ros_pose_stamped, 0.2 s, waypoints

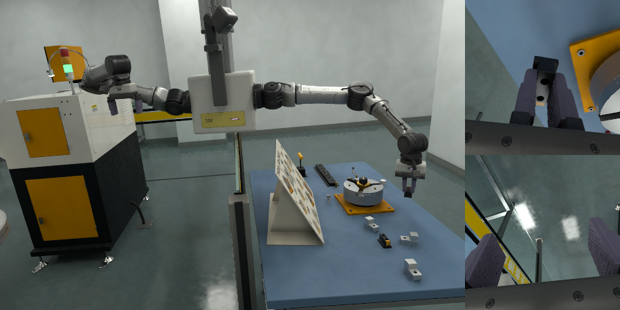R 364 -325 463, 0 0 -100, 0 -100 0, 94. L 347 732 104, 0 0 -100, -37 -93 0, 16. Base. Camera 1501 273 628, -94 -16 -30, -14 99 -9
right_pose: {position: {x: 0.3644, y: -0.3246, z: 0.4633}, orientation: {x: -1.000, y: 0.000, z: 0.000, w: 0.000}}
right_gripper: {position: 0.0940}
left_pose: {position: {x: 0.3475, y: 0.7321, z: 0.1039}, orientation: {x: -0.982, y: 0.191, z: 0.000, w: 0.002}}
left_gripper: {position: 0.0159}
base: {forward: 0.0000, left: 0.0000, turn_left: 0.000}

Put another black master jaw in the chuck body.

right_pose: {position: {x: 0.3646, y: -0.3244, z: 0.4638}, orientation: {x: -1.000, y: 0.000, z: 0.000, w: 0.000}}
left_pose: {position: {x: 0.3140, y: 0.7210, z: 0.1043}, orientation: {x: -0.930, y: 0.367, z: 0.000, w: 0.002}}
left_gripper: {position: 0.0000}
